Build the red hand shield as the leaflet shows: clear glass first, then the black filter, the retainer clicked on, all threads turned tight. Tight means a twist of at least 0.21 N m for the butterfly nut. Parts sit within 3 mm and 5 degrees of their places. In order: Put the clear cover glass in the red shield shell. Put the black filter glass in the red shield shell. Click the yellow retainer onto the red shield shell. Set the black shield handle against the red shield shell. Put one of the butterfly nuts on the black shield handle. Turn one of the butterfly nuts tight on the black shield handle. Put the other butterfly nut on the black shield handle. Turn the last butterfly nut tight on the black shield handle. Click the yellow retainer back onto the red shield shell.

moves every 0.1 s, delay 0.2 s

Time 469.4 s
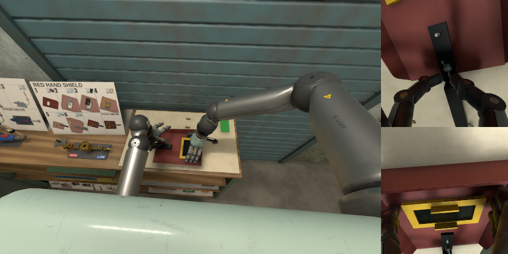C558 R500681334470596498494496400126t500424645i523574647m500574647r477575647e576564315 L455675338508598517456518412008t500517645i523398629m500491647r477398629e445634240 E504557

L501501499500495500500t500495500
L503503499500484500500t500495500
L503506499500477501500t500495500
L503506498500474501500t500497498m500506497
L503506499500479500500t500497498i500503503r500504504
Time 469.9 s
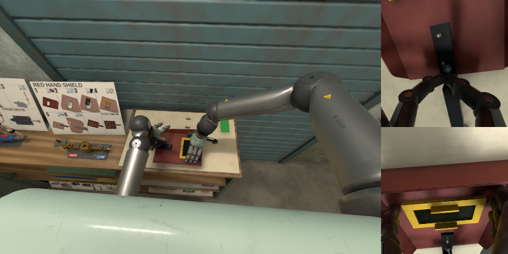C558 R500681334470596498494496400126t500424645i523574647m500574647r477575647e576564315 L456675337506598517466518408000t500511645i523398629m500495647r477398629e442634240 E504557

Ri500481506 L502507499500489499500t500497498i500504503r500506505
L502507499i500505504r500506505
L501507499500500500500t500495498i500505504m500510496r500503502
L501508499i500502502r500502502
L501509499i500502502r500501501
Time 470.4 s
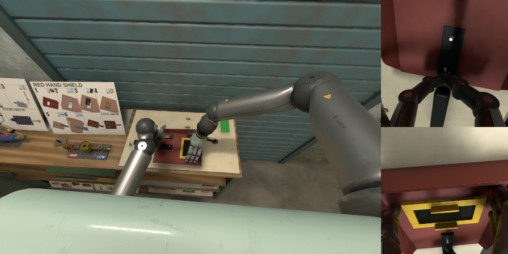C558 R500681334471596498494496400126t500425645i523574647m500574647r477575647e576564315 L457678337501598519495519402000t500509644i523402632m500496646r477403634e435634242 E504557

Ri500482505 L501510499
Lr500498498
hold
hold
hold
